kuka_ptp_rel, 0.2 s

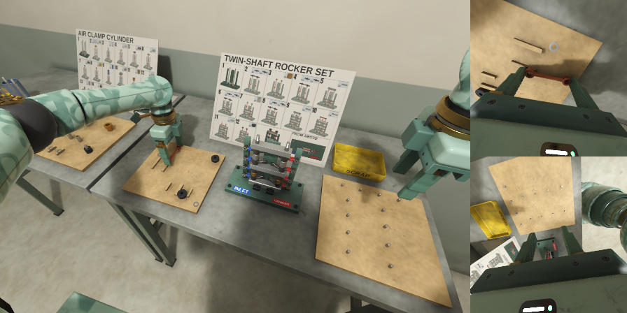R joints 91 46 -69 111 143 -137 31, 444 -210 225, 0 0 -100, -100 7 0, 50. L joints 85 43 -94 63 121 -95 -38, 557 356 32, -9 -5 -99, 99 6 -9, 89. Torso joints 335. Base. Camera 144 22 522, 66 19 -72, 27 -96 0

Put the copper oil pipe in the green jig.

L: PTP_REL {A1 -0.04, A2 -0.05, A3 0.01, A4 -0.08, A5 0.05, A6 -0.06, A7 -0.01}
L: GRIP(85.3)
